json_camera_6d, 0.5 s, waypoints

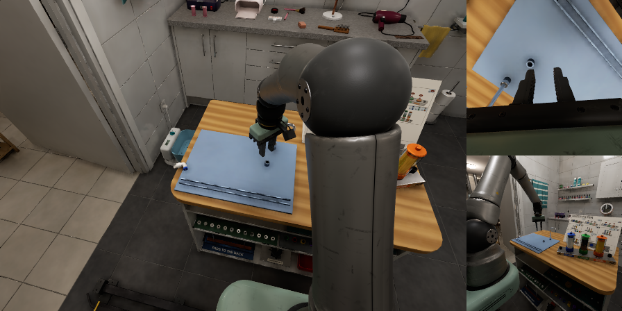R 109 -18 749, 5 63 77, -82 47 -33, 27. Base. Camera 713, 0 -64 -77
{"arm": {"position": [0.109, -0.018, 0.749], "rotation": [0.569, 0.618, -0.542, -0.821, 0.465, -0.331], "gripper": 0.027}, "base": [0.000, 0.000, 0.000]}

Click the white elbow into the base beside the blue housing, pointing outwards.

{"arm": {"position": [-0.040, -0.013, 0.785], "rotation": [0.911, 0.278, -0.303, -0.406, 0.729, -0.551], "gripper": 0.027}, "base": [0.000, 0.000, 0.000]}
